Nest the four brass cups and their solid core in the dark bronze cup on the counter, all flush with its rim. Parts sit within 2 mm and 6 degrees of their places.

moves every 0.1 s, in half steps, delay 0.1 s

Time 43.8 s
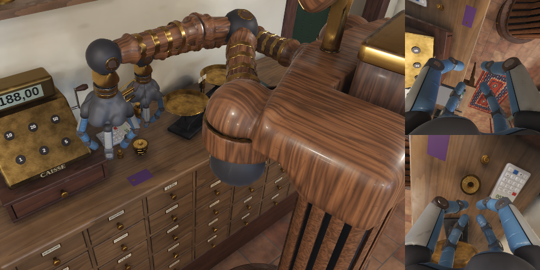C539 R452709539494600507478492597033t500474678i526500678m500526678r474500678e550641585 L437673450490599506598509520059t500540679i539500679m500461679r461500678e530608504

R549442572509506507500t500501500i499500500m500499500r501500500e565466533
R551446574509506507500t500502499i496500498m500496498r504500498e571474532
R552450577509506507500m500497499r503500499e573474528
R554456579507506505500t500498501i503500501m500502501r497500501e576476525
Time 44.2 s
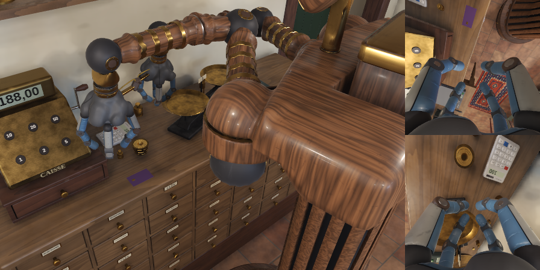C539 R463697556488598514483484597028t500476677i522500677m500523677r478500677e567634592 L437673450490599506598509520059t500540679i539500679m500461679r461500678e530608504

R556460579507506505500m500504502e580480523
R556464581507506507500e584488520
R556468581505506507500e585490516
R556472581505506505500
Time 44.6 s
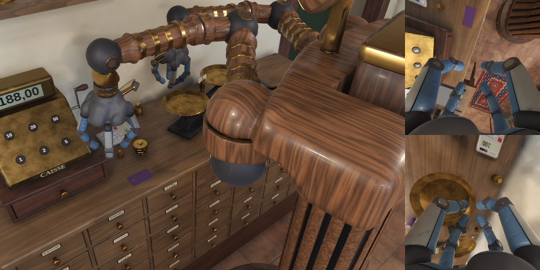C539 R475688575483597519488479597032t500474679i526500678m500526678r474500678e587630597 L437673450490599506598509520059t500540679i539500679m500461679r461500678e530608504

R558474583505508505500
R559478585505508505500e584506506
R559484585503506506500e583504502
R559488585501506506500e581504499
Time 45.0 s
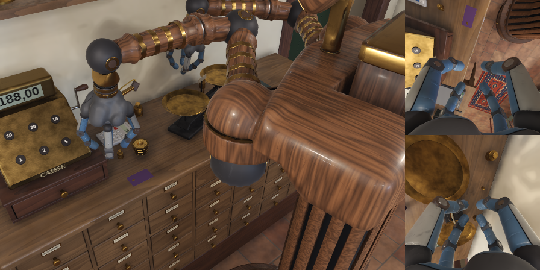C539 R488683594480595523494476597033t500474679i526500678m500526678r474500678e606631598 L437672450490599506598509520059t500540679i539500679m500461679r461500678e530608504

R559490585501506506500
R559494585501506506500
R559500585501506506500e564522493
R559504587499508504500e557518492
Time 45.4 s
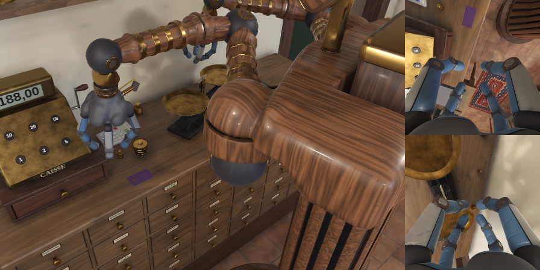C539 R501682614476594523500476597033t500474679i526500678m500526678r474500678e622634596 L437673450490599506598509520059t500540679i539500679m500461679r461500678e530608504

R559508587497508505500e551518491
R557514585495506505500e545524490
R557516585495506505500e535524491
R557524585495508505500e525530492
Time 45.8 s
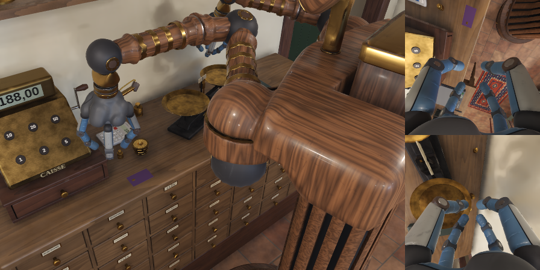C539 R514685633474594521505480598033t500474679i526500678m500526678r474500678e633639594 L437672450490599506598509520059t500540679i539500679m500461679r461500678e530608504

R554534581492508503500e517534493
R550540580490508503500e509530495
R547550576488508502500e498530498
R545558572488508502500e490536499
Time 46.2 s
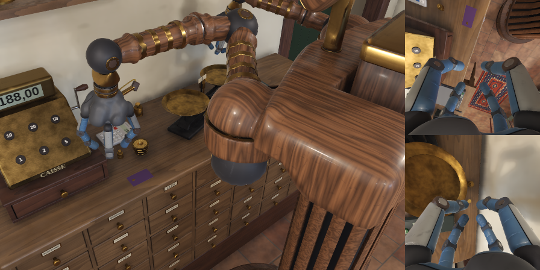C539 R526693652472595515512488599033t500474679i526500678m500526678r474500678e636645592 L437673450490599506598509520059t500540679i539500679m500461679r461500678e529608504

R537570563486508502500e476540503
R530580554486508500500e470538502
R522590543486508500500e462542503
R512594529488508500500e460546502
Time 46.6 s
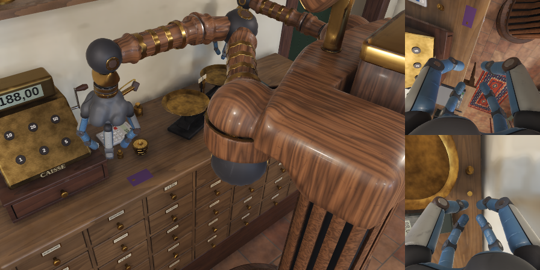C539 R534710666472596505517500599033t500474679i526500678m500526678r474500678e631654593 L437673450490599506598509520059t500540679i539500679m500461679r461500678e529608504

R504594516490506499500e458544502
R499582506494504501500e467540499
R496566501498504500500e475534497
R497544496500504500500e482524499
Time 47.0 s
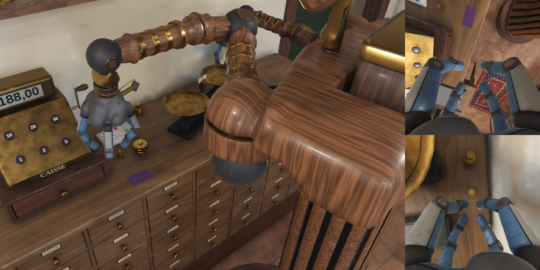C539 R535730670471596498521508597033t500474679i526500678m500526678r474500678e625662592 L437673450490599506598509520059t500540679i539500679m500461679r461500678e529608504

R499524496500502500500e488514498
R499510496
hold
R499496496
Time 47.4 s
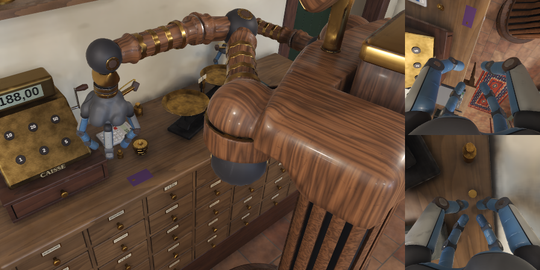C539 R534736670471596498522509597033t500474679i526500678m500526678r474500678e624664592 L437673450490599506598509520059t500540679i539500679m500461679r461500678e529608504

hold
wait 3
R501494496
hold
hold
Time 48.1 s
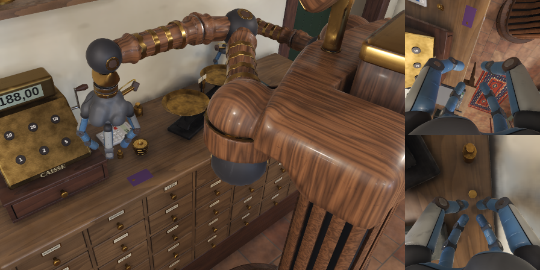C539 R534736669471596498522509597033t500474679i526500678m500526678r474500678e624664592 L437673450490599506598509520059t500540679i539500679m500461679r461500678e530608504

hold
R495498495
R487500492500500498500
R478502487499500494500
R469504482501500492500
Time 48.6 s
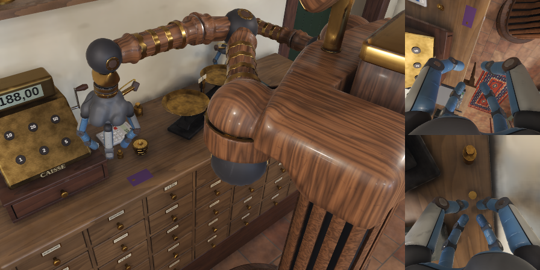C539 R533736669472596498522509597033t500474679i526500678m500526678r474500678e622664593 L437673450490599506598509520059t500540679i539500679m500461679r461500678e529608504

R469508482501500490500
R473512484498500488500
R482516488499500490500
R493516493499500492500
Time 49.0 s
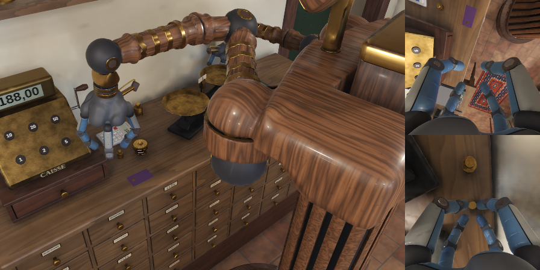C539 R526739666480598497523508597033t500474679i526500678m500526678r474500678e614663594 L437673450490599506598509520059t500540679i539500679m500461679r461500678e530608504

R499512496
R499506496502500498500
R504500497501500496500
R506498499501500494500r500500501
